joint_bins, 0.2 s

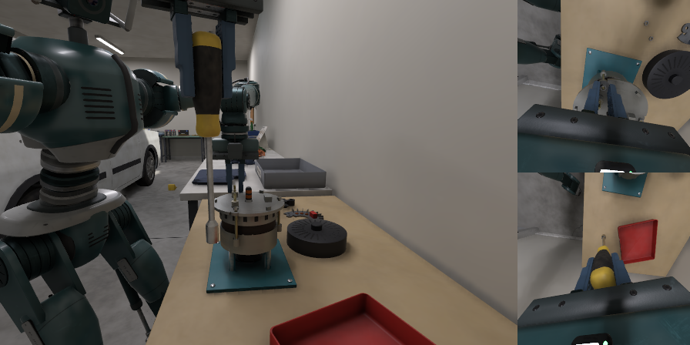R joints 117 49 -95 91 -71 104 -87, 468 -261 364, 0 2 -100, 75 66 1, 29. L joints 96 27 -100 111 -88 81 -167, 388 60 169, 0 0 -100, 94 33 0, 15. Torso joints 402. Base. Camera 588 -521 327, -23 95 -19, 97 24 0

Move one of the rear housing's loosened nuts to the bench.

128 128 128 128 128 128 128 0 128 128 128 127 128 128 128 1 128 128 128 128
